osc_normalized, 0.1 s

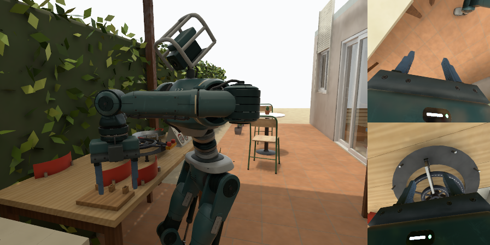R 232 -730 167, 0 1 -100, -72 -70 -1, 70. L 441 371 231, 0 0 -100, -99 14 0, 70. Base. Camera 520 912 471, -44 -89 -16, -89 45 -3

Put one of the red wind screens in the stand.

[0.000, 0.000, 0.000, 0.000, 0.000, 0.000, -0.27, 0.000, 0.000, 0.000, 0.000, 0.000, 0.000, -0.27, 0.001, 0.000, 0.004]
